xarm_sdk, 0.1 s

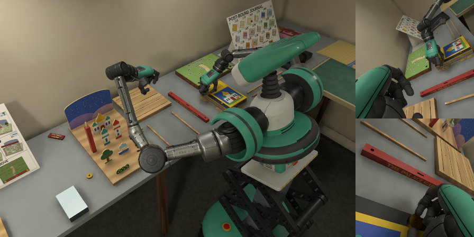R 492 -78 31, -1 -1 -100, 26 96 -1, 11, tips 18 29 107, 18 66 108, 7 44 74, -10 40 66, -22 39 60. L 481 287 261, 6 -26 -96, -23 94 -26, 17, tips 17 -24 106, 17 -69 108, 7 -43 74, -10 -40 66, -21 -39 59. Base. Camera -327 832 992, 56 -47 -68, -65 -76 0
right.set_servo_cartesian([491.7, -78.0, 31.3, -179.4, -0.3, 164.8])
right.set_gripper_position(94)
right.move_thumb(17.5, 29.4, 106.7)
right.move_index(17.8, 66.3, 107.7)
right.move_middle(6.6, 43.7, 74.2)
right.move_ring(-9.6, 40.3, 65.7)
right.move_little(-21.7, 39.1, 59.6)
left.set_servo_cartesian([481.2, 286.8, 261.2, -164.7, -0.2, -166.2])
left.set_gripper_position(150)
left.move_thumb(16.6, -24.3, 106.5)
left.move_index(17.2, -69.4, 107.8)
left.move_middle(6.5, -43.1, 74.2)
left.move_ring(-9.9, -40.4, 66.1)
left.move_little(-21.1, -39.5, 59.2)
base.move(0.0, 0.0, 0.0)

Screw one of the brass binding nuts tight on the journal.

right.set_servo_cartesian([491.0, -78.2, 31.3, -179.3, -0.3, 141.4])
right.set_gripper_position(72)
right.move_thumb(17.6, 31.2, 106.7)
right.move_index(17.8, 64.8, 107.0)
right.move_middle(6.6, 43.7, 74.3)
right.move_little(-21.1, 38.9, 59.4)
left.set_servo_cartesian([480.9, 286.8, 261.4, -164.7, -0.1, -166.1])
left.move_thumb(16.6, -24.3, 107.0)
left.move_index(17.5, -69.7, 108.1)
left.move_middle(6.6, -43.4, 73.4)
left.move_ring(-9.9, -40.5, 66.3)
left.move_little(-21.6, -39.5, 58.5)
